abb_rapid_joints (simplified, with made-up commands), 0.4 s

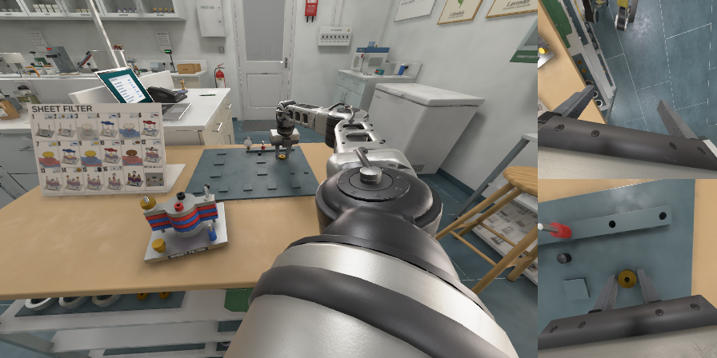R joints 75 81 -81 46 -90 74 17, 358 -724 826, 11 -14 -98, -79 -61 0, 35. L joints 137 40 -100 82 124 -115 46, 407 224 1171, 0 0 -100, 0 100 0, 110. Torso joints 321. Base. Head -62 36. Camera 81 -77 1210, 38 -71 -59, -88 -47 0
T_ROB_R: MoveAbsJ [74.7,81.1,-81.1,45.9,-90.3,74.4,17.3], v10, fine, tool0;
T_ROB_R: g_MoveTo 35.2;
T_ROB_L: MoveAbsJ [136.7,39.8,-99.7,81.5,123.8,-115.0,46.2], v10, fine, tool0;
T_ROB_L: g_MoveTo 110.0;
Set_torso [321.2];
Set_base [0.0,0.0,0.0];
Set_head [-62.0,36.1];

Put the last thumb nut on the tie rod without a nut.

T_ROB_R: MoveAbsJ [75.5,82.4,-80.7,48.9,-91.3,75.4,19.1], v30, fine, tool0;
T_ROB_R: g_MoveTo 0.0;
T_ROB_L: MoveAbsJ [136.7,39.8,-99.7,81.6,123.8,-115.0,46.2], v10, fine, tool0;
